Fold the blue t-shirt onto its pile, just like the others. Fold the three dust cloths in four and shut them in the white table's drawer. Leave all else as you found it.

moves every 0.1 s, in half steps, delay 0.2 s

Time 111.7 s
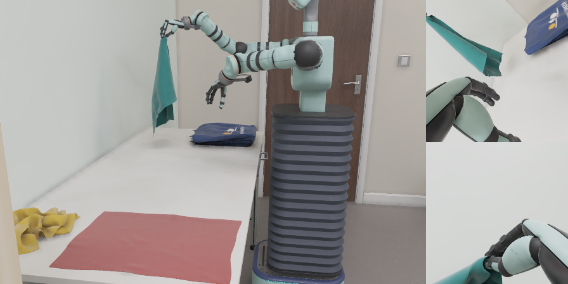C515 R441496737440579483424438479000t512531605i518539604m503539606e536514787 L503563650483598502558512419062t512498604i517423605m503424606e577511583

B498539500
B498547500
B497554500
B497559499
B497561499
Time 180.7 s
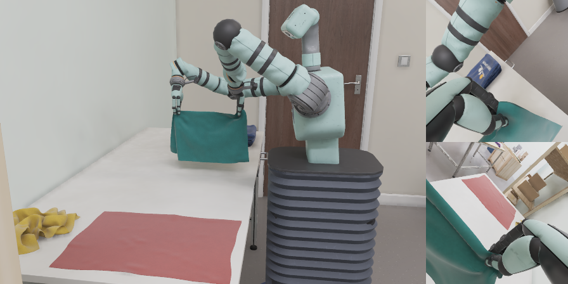C515 R463574660500600500485500401000t513534604i518541605m504541605e526556711 L527574650500600501484501401000t511467604i518460605m504458605e512496563

Le488520495
L504498498e475540488
R502496498 L504498498500500500500e469550484
L502498500e471550490
R504498502 L502498502e480538495
R505500508 L505498508e488524505
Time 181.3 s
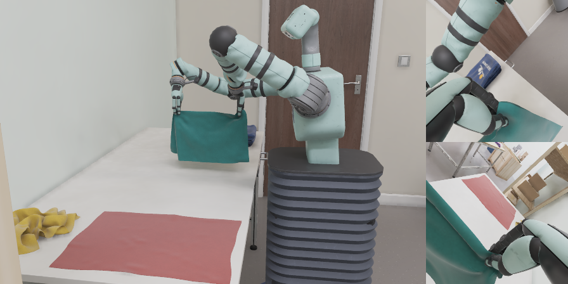C515 R463574660500600500485500401000t513534604i518541605m504541605e526556711 L528574650500600500484500401000t511467604i518460605m504458605e508502560

R505498516 L507500516
R506500526 L506502524
R506504534 L506504532
R508506538 L506506538
R509506544 L509506544
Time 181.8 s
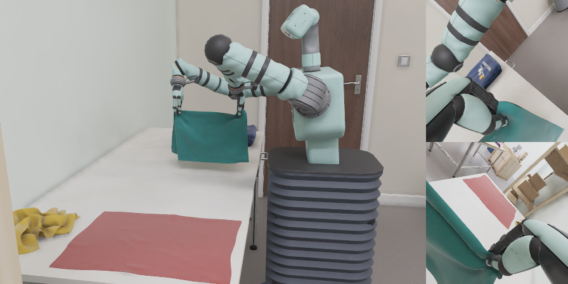C515 R464574663500600499485499401000t513534604i518541605m504541605e527556713 L528574653500600500484500401000t511467604i518460605m504458605e506507563

R509506548 L509506548
R509506550 L509506550
R509506550 L509506550
R509506550 L509508550
R509508548 L509508548
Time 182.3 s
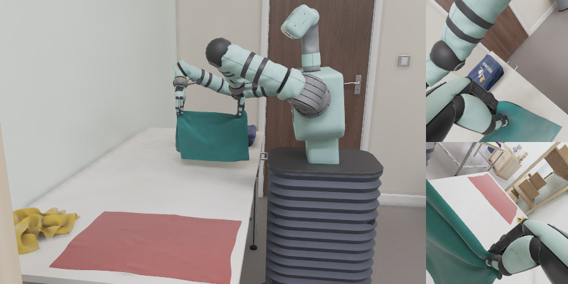C515 R465576675500600499485499401000t513534604i518541605m504541605e532557719 L529576665500600500484500401000t511468604i518460605m504458605e507510576

R507512548 L509512546
R506518532502500500500 L506520532
R502528502506500500500 L500530502506500500500
R498536476510500499500 L496536476510500499500e487514483
R495536460508500499500 L495536460510500499500
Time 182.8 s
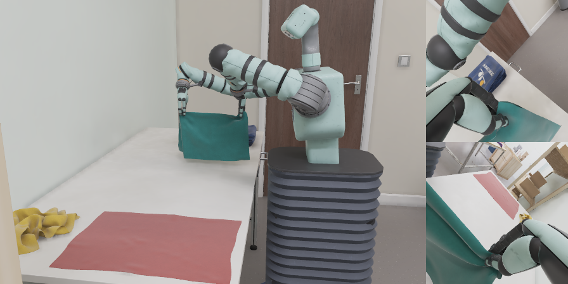C515 R467581689500600500485500401000t513534604i518541605m504541605e536559724 L531581679500600500484500401000t511468604i518460605m504458605e509515589

R495532456506500500500 L495534456508500499500
R495534460506502500500 L495534458506500500500
R496534462506502500500 L497534460504500500500
R497534460506500500500 L497536460504500500500
R497532458506500500500 L497534460506500498500
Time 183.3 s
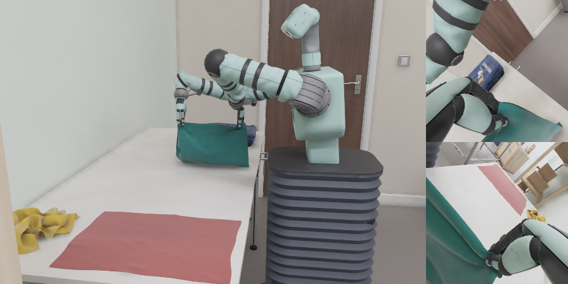C515 R465592681501600507484507401000t513534604i518542605m504541605e534564719 L529591671501600508484508402000t511468604i518460605m504458605e504519581

R495532458506500500500 L497534458506500498500
R495532458506500500500 L497534458504500500500
R495532460506500500500 L495534458504500500500
R495532460506500500500 L495534460506500500500
R497532458506500500500 L497534460506500500500
